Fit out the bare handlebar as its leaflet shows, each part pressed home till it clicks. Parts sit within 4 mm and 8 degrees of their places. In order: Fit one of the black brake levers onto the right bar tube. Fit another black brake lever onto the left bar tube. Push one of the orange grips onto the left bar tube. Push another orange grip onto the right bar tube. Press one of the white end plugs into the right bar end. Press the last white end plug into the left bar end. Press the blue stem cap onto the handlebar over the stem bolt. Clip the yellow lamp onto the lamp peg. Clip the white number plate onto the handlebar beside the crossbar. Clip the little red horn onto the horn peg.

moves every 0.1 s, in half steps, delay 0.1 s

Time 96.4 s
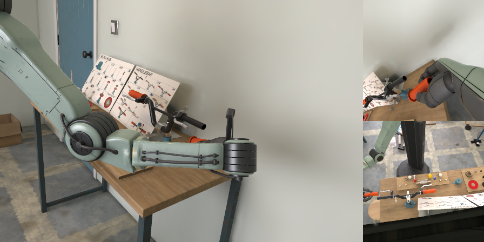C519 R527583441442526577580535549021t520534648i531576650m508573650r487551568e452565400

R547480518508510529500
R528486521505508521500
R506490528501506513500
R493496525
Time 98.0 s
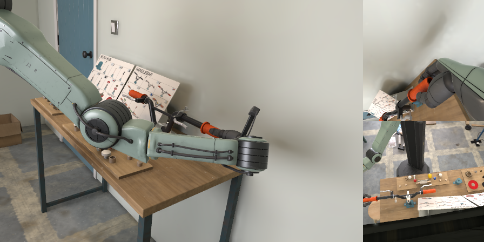C519 R534577449444507583573550546021t520534648i531576650m508573650r487551568e457559403

R493500506
R493498508
R493500508
R495500509
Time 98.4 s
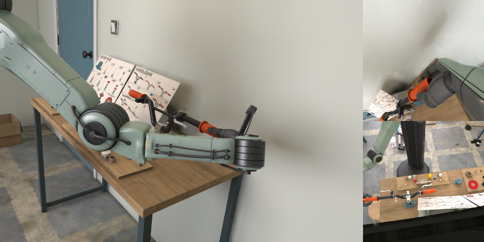C519 R532577451444507583573550546021t520534648i531576650m508573650r487551568e456561404

R493500508
R493500508
hold
hold
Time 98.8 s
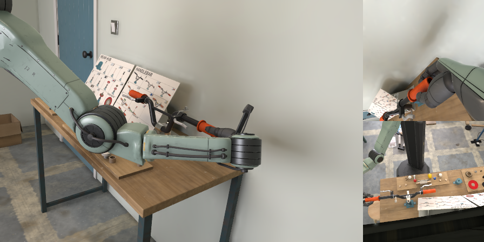C519 R530577453444507583573550546021t520534648i531576650m508573650r487551568e454564405

hold
R485500518
R467498537t504532488i496483494
R459500546
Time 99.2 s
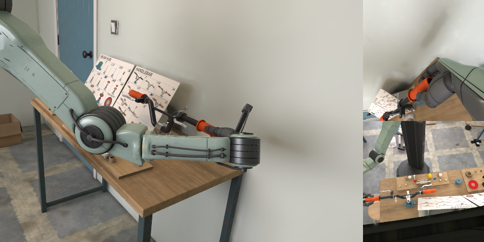C519 R530577453444507583573550546021t520534648i531576650m508573650r487551568e453565406

R461500545
R463500541
R466500538
R473500532
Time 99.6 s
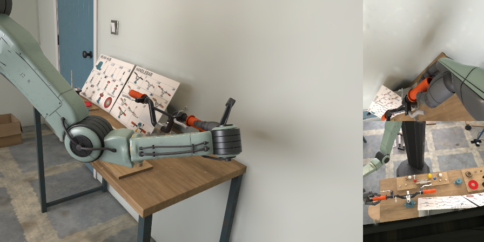C519 R522577463444507583574550545021t520534648i530576650m508573650r487551568e444574411

R481498523
R485500516
R489500511
R486500514500498500500t503531489m500486494
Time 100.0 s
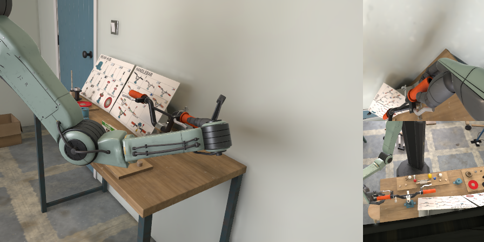C519 R516577469444507583574550545021t520535648i530576650m508573650r487551568e440578414

R482500519
R480500524
R477498528i499484495m499484493
R477498528
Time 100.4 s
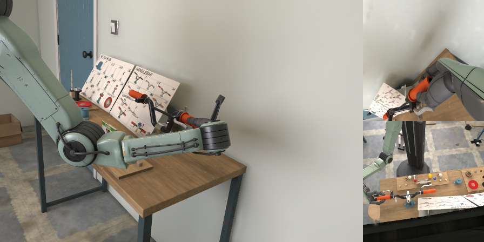C519 R516577470445507583574550545021t520535648i530576650m509573650r487551568e439579414

R479498526
R487498518
R495498509
R501498503
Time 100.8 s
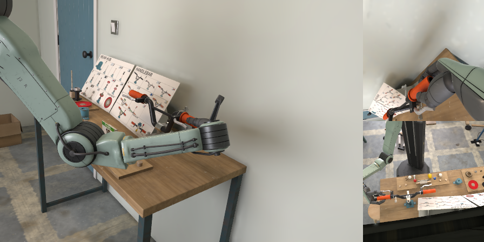C519 R516577470444507583574550545020t520535648i531576650m508573649r487551568e439579414

R503498497
R503498497
R503498497
hold
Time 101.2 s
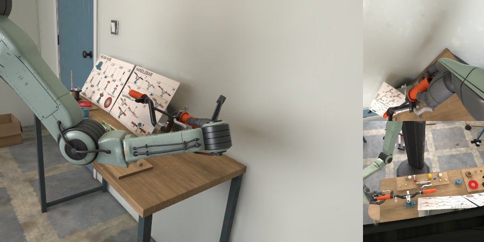C519 R516577470443507582573550546021t520535648i531576650m508573650r487551568e440577414

R504498495
hold
R504498495
R504498495t502524492i498488496m499489495
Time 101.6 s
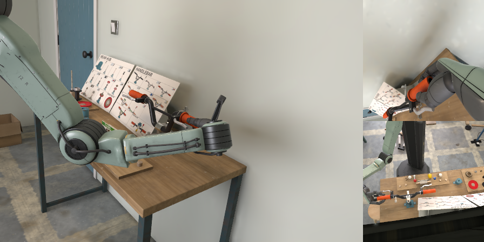C519 R516577470443507582573550546021t520535648i531576650m509573650r487551568e441577414

R503498497t501508498i499496499m500496498
R501498498t500499500i500501500m501500500
R501498498m500501500
R499498502
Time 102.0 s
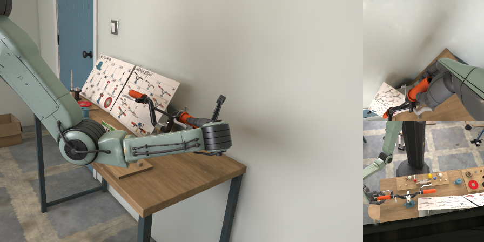C519 R516577470443507582573550546023t520533648i531578650m509574650r487551568e440578414

Rt500500499i500501500m500500499
Rt500498500i500503500m500503500
Rt500494500i500507500m500509500r500499503
Rt500491501i499509500m500514500r500498507
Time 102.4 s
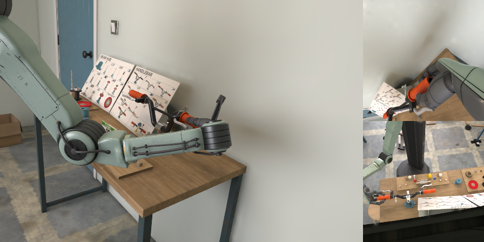C519 R516577470444507582573550546028t520531648i531580650m508577650r487551568e440578414

Ri499508500m500512500r500497508
Rt500496500i500503500m500506500r500499507
Ri500501500m500501500r500500505
R509500488m500499500r500500503
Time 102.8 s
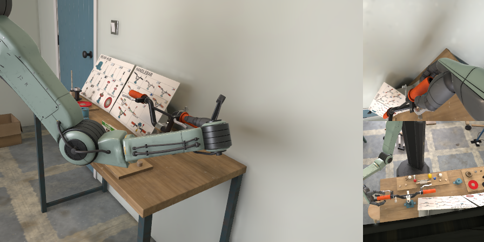C519 R516577470444507582573550546047t520523649i531589650m508590650r487549577e440578414

R535502458
R552504430499500497500
R541510421493498489500r500500501
R510518429485496477500
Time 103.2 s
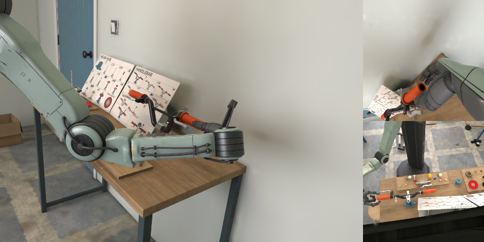C519 R523578461443507582573550546046t520523648i531589650m508589650r487548579e446572410

R469526447480494467500
R436530465478492462500
R422528481478490462500
R417526492480488462500
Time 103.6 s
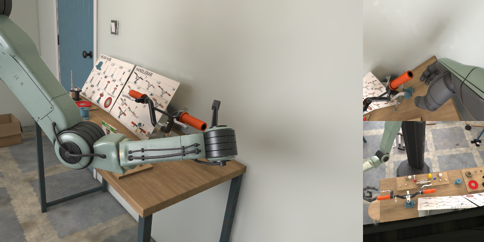C519 R516585448445535576583536543046t520523648i531589650m508589650r487548580e441576406

R413524503482486463500
R404520515482484463500
R400516526480480462500
R397514534482478463500
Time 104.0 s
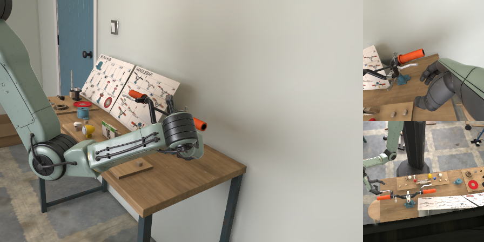C519 R496591449452561564586518547046t520523648i531589650m508589650r487548580e423588409

R397512540481476465500
R395508546480474467500
R397504551482472468500
R398502553482470468500
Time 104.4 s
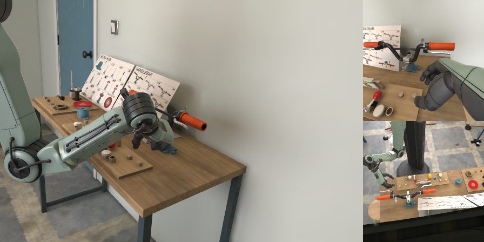C519 R474594457463581545580503561046t520523648i531589650m508589650r487548580e404596416

R400502554480468469500
R401504557478466473500
R408504555480468475500
R417504550481470478500
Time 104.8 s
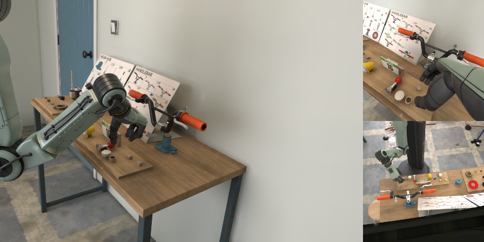C519 R453596468476594522563498578046t520523648i531589650m508589650r487548580e387599420

R426508542484474481500
R451522528489482489500
R478536513497492497500
R494532504500498500500
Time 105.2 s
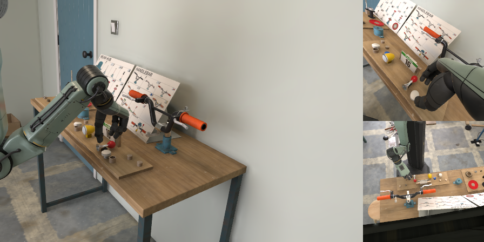C519 R440600475486599508549500587046t520523648i531589650m508589650r487548580e377599419

R500518500
hold
hold
hold
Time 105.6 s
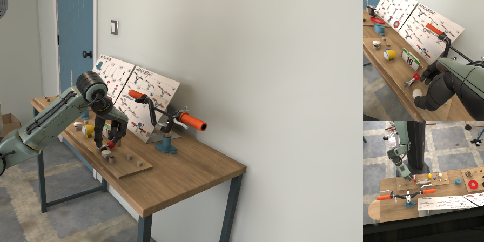C519 R440603475485599508549500587046t520523648i531589650m508589650r487548580e373599417

R500518500
R500534500
R499538502
R500536500
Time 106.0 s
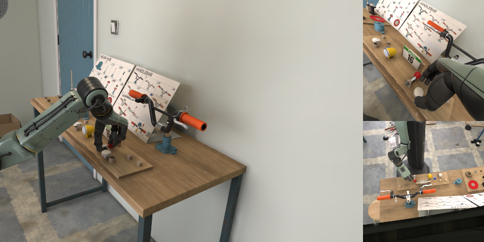C519 R440608475485599508549500587046t520523648i531589650m508589650r487548580e371599416

R500530500
R500522500
R500512500
R500506500
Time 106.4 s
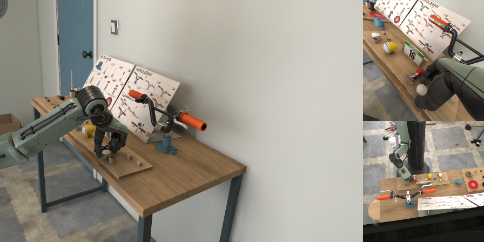C519 R440614475485599508549500587046t520523648i531589650m508589650r487548580e367598415

hold
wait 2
Rt500503500i500496500m500496500
Rt500505500i500494500m500495500
Ri500494500m500495500
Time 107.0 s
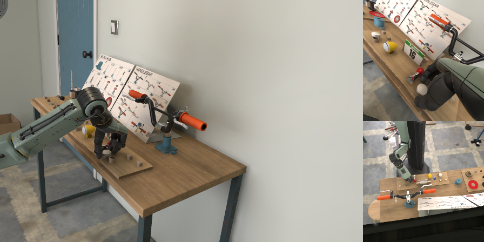C519 R440614475485599508549500587045t520524648i531588650m508588650r487548580e366598414

Rt500504500i500494500m500495500
Rt500503500i500494500m500495500
Rt499503500i500494500m500495500
Rt499504500i500494500m500495500
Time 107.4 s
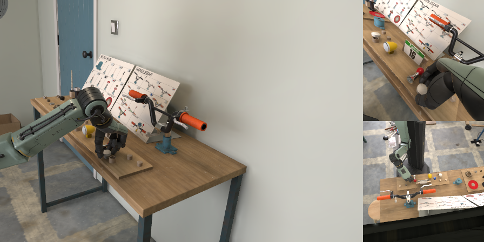C519 R440614475485599508549500587032t520529649i531580650m508581650r487548580e366598414

Rt500499500i500499500m500494500
Rt501505499i499496499m500497499
Rt502518496i499491497m499493497r500500497
Rt502526493i498488496m499491495r500500496
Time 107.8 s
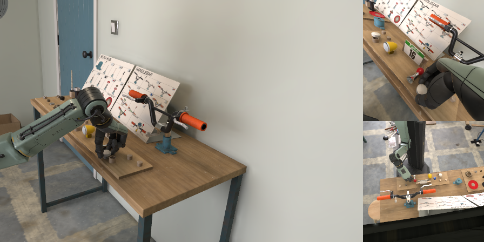C519 R440614475485599508549500587029t519529649i531577650m508577651r487548580e366598414

Rt502524493
R500492500t502524493i498487496m500489496r500500496
R500478500
R500468500r500500497
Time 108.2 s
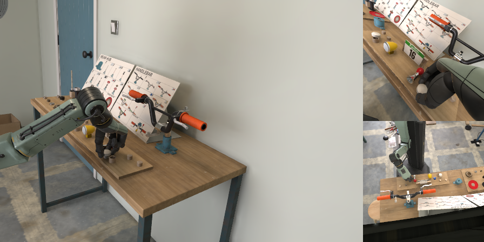C519 R440614475485599508549500587025t520532648i531576650m508577649r487549575e367598415

R501464498t501523493r500501497
R500468500
R500476500r500501497
R500486500
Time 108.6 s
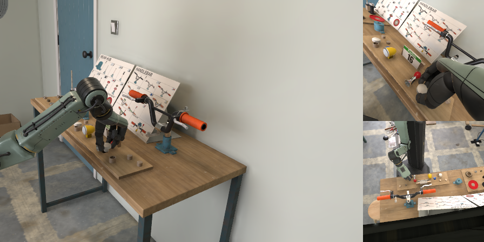C519 R440607475486599508549500587025t519532648i531575650m508577650r487549571e371599416

R500492500r500501497
hold
hold
hold
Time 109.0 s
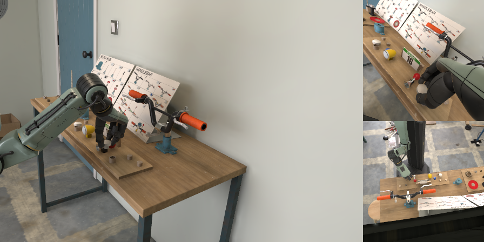C519 R440604475485599508549500587025t519532648i531575650m508577650r487551568e372599417

R535498488510510514500
R572496474517522528500r500501500
R591496464520528533500t502525493m499488495
R597498460521532536500t503528491i498485495m499487494
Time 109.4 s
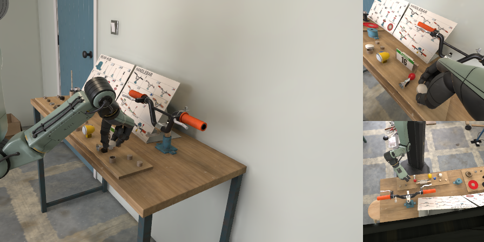C519 R447604473476596516556500583025t519532648i531575650m508577650r487551568e379599419

R599496460520532538500t503531490i497484495m499485494
R599494460520532538500t503533489i497483495
R600494461519530539500m500485494
R602492462517528539500i497483494
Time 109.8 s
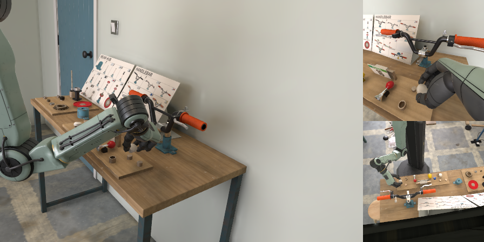C519 R468602465457581539573506568024t519532648i531575650m507576650r487552568e397597419

R603490464517528541500
R601486466516526542500
R600482467513524544500
R594480472512522541500
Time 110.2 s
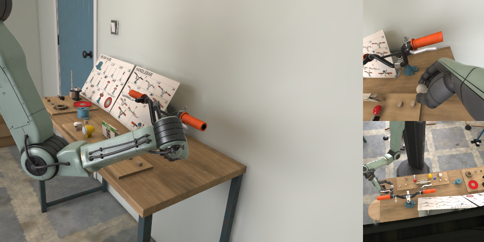C519 R490599457443557560581524554024t519532649i530575650m508576650r487552568e418591414

R588478476512520541500
R582476480510516542500
R579472483508516541500
R573468489506516541500
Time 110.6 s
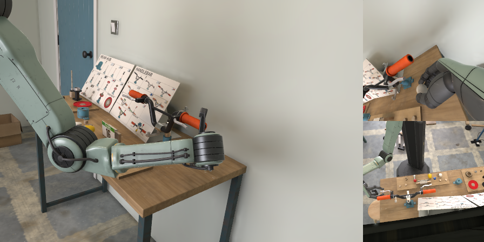C519 R510593452438529572576546547024t519532649i530575650m508576650r487552568e438579408

R567466493506514541500
R560462499504512540500
R554460504503512542500
R541464509503510537500
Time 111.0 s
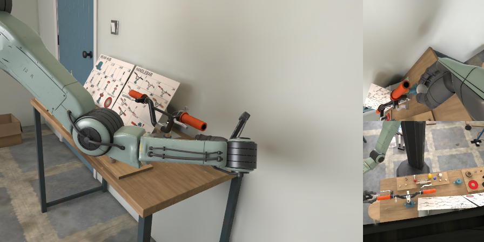C519 R525584450440505580562566543024t519532649i530575650m508576650r487552568e454563405

R516476519502506524500
R498488523502504511500
R491496518
R494498511
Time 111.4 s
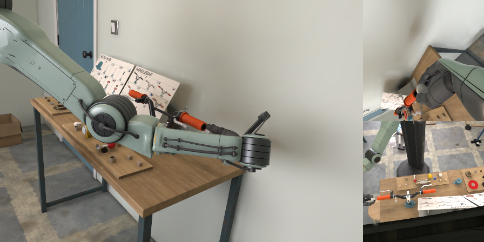C519 R530578454444491582549577542024t519532649i530575650m508576650r487552568e460557406

hold
hold
hold
R497500503499500502500
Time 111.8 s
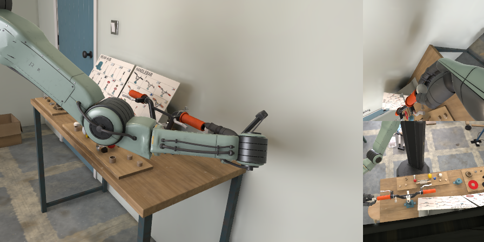C519 R529577455444491583549576542024t519532649i530575650m508576650r487552568e458558406

R493500506
R492500510
R492500510502500501500
R493500508
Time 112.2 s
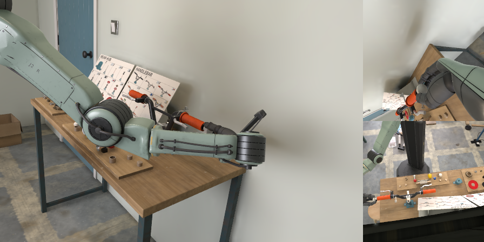C519 R528577457445490583549577541024t519532649i530575650m508576650r487552568e457560407

R493500508
R489500511500498500500
R489500513
R489500513
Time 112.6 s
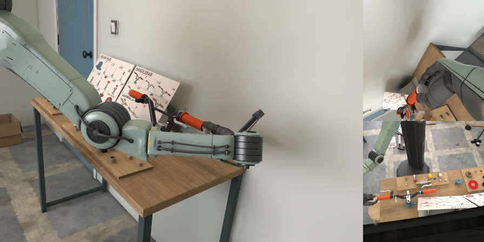C519 R527577457445490583548577542024t519532649i530575650m508576650r487552568e456562408

R493500508
R493500506
R492500510
R489500513
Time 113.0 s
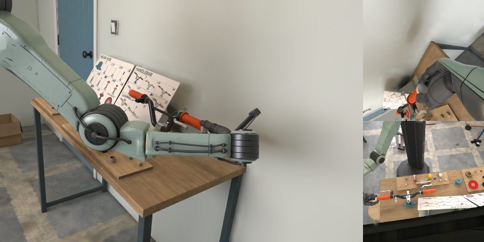C519 R526577460444490582548577542024t519532649i530575650m508576650r487552568e454564409

R485500516
R484500520
R481500521
R478502524
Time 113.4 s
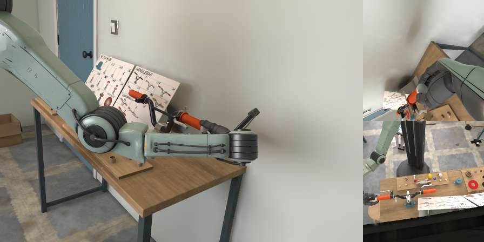C519 R525577460445490583548577542024t520532649i531575650m508576650r487552568e453565409

R476502529
R497500503500498500500 B500500500
hold
hold
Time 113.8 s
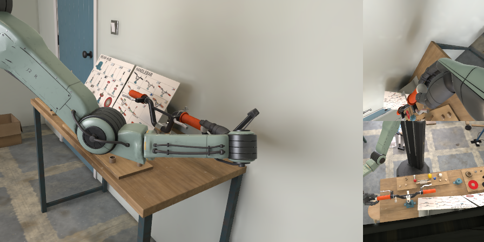C519 R525577460445489583548577543024t520532649i531575650m508576650r487552568e454565409

hold
hold
hold
R500502500
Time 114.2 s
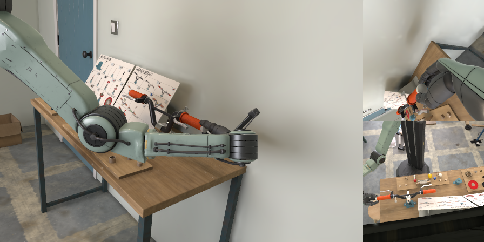C519 R525577460445489583548577542024t520532649i531575650m508576650r487552568e454565409

R505502493
hold
hold
hold
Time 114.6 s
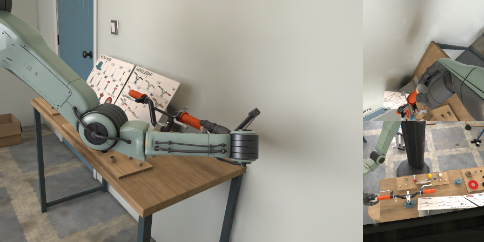C519 R525577460444489582548577542024t520532649i531575650m508576650r487552568e455564409

Rt502517496i499491498m500492497
R503502497t499500500i500499500m500499500
R501502498t500499500i500501500m500501500
R500500500
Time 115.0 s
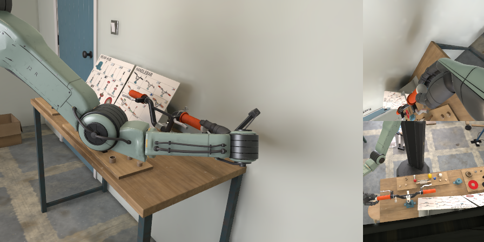C519 R525577460444490582548577542026t520531649i531575650m508576650r487552568e455564409

Rt500501499i499501499m500501499
Rt500500499i499501500m500501500
Rt500496500i500505500m500505500r500500501
Rt500493500i500511500m500508500r500498505
Rt500493500i500511500m500509500r500499506
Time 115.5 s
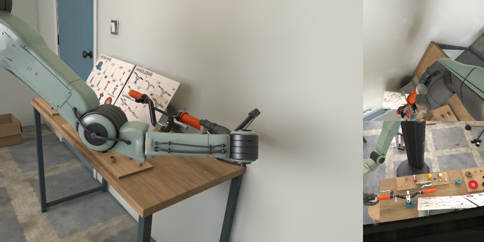C519 R525577460445490583548577542031t520529648i530578650m508579650r487552568e454564409

Rt500497500i500506500r500499506
R511496493497500497500r500499506
R535488477493500489500t500501500r500498505
R545476477488502481500t500501500r500499504
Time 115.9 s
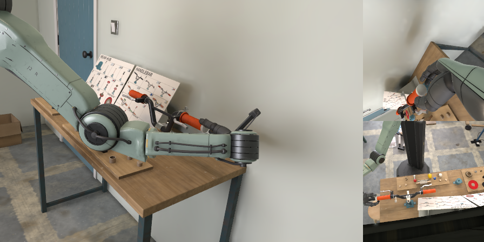C519 R526577459444491583549577542047t520522649i530589650m508588650r487550576e455563408

R532466499481504471500
R514460525479504466500
R496460539479504466500
R482462542482502469500
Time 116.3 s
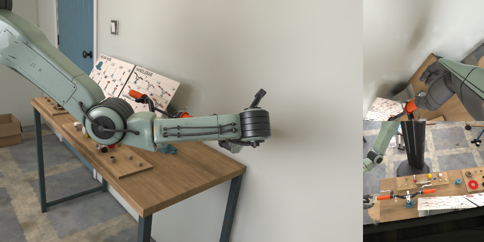C519 R534571458446512584564570531046t520523649i531589650m508588650r487549580e458560409

R477464543484500470500
R469466548484498470500
R455466558483496472500
R445466565484494470500
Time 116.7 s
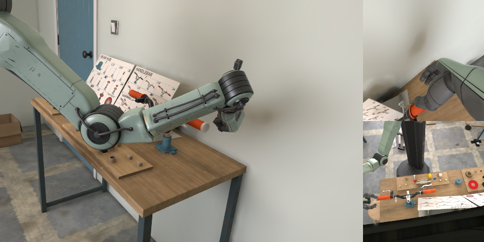C519 R529564468453537580580556521046t520523649i531589650m508588650r487549580e452567416

R435470569482492468500
R423474573482492469500
R417478573484492470500
R415482572485490471500
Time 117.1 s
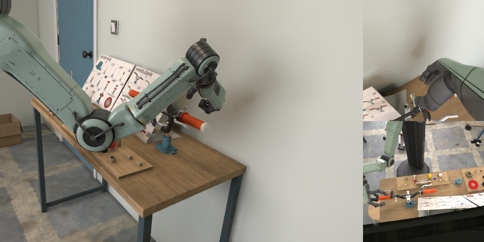C519 R515559483462558571591538518046t520523649i531589650m508588650r487549580e445574426

R414486570487488473500
R410490567488488476500
R407494563490488477500
R406496561489488479500
